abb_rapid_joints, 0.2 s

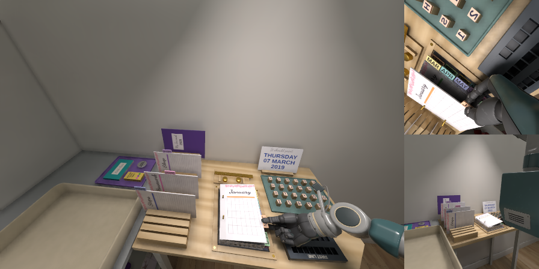R joints 62 95 -90 121 123 -42 95, 370 -225 66, 17 97 -19, 9 -21 -97, 0, tips 15 41 124, 23 54 125, 7 53 125, -10 43 56, -22 42 51. Torso joints 619. Base. Camera 140 -5 581, 84 0 -55, 0 -100 0
MoveAbsJ [62.4,95.5,-90.5,121.0,122.6,-41.7,95.3], vmax, fine, tool0;
g_MoveTo 0.0;
Set_thumb [14.7,41.1,124.4];
Set_index [22.7,54.2,125.3];
Set_middle [7.3,53.0,125.1];
Set_ring [-10.0,43.1,55.8];
Set_little [-21.8,41.9,50.6];
Set_torso [618.7];
Set_base [0.0,0.0,0.0];

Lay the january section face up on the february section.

MoveAbsJ [62.2,95.4,-88.5,123.1,114.6,-42.6,104.0], vmax, fine, tool0;
Set_thumb [14.9,63.5,114.6];
Set_index [21.2,43.2,120.8];
Set_middle [5.4,43.6,120.2];
Set_ring [-10.1,43.3,55.7];
Set_little [-21.4,41.9,50.6];
